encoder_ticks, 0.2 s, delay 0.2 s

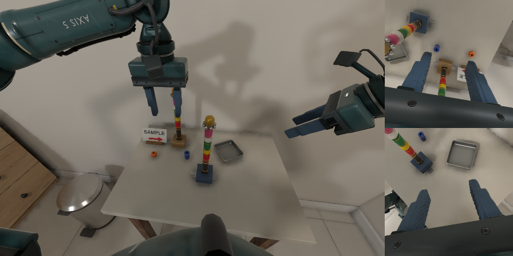R joints 61 66 -34 124 -83 84 -1, 417 -211 284, 35 49 -80, 82 -58 0, 57. L joints 111 34 -84 103 -69 102 -107, 409 111 309, 0 -2 -100, -1 100 -2, 50. Torso joints 313. Base. Camera 114 10 510, 76 9 -65, 12 -99 0
2741,2802,1663,3457,1106,3001,2039,57,3307,2435,1090,3217,1265,3205,828,50,313,0,0,2048

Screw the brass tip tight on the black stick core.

2740,2802,1663,3458,1105,3000,2039,57,3318,2510,1075,3258,1272,3209,793,50,314,0,0,2048
